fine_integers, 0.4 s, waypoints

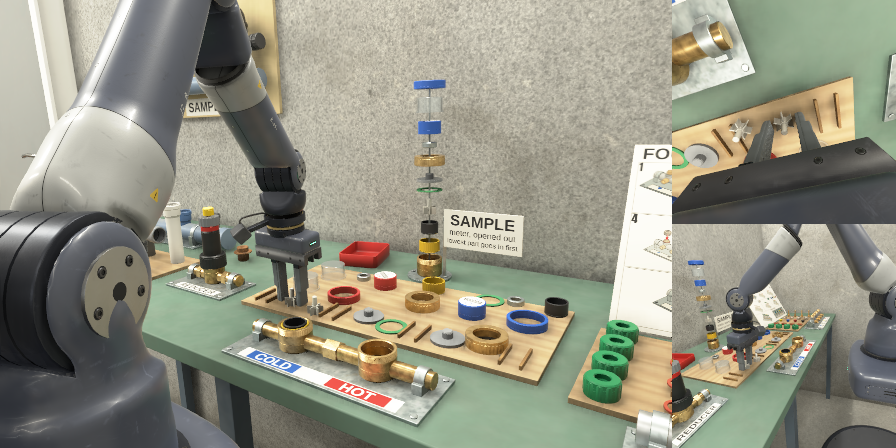R 509 165 26, 6 2 -100, 1 100 2, 33. Base. Camera -89 -372 340, 79 57 -23, 58 -81 -4
50867,16495,2627,152,30804,345,3347,0,0,0

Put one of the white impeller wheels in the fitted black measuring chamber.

50842,16544,3880,155,31398,-33,3347,0,3,0
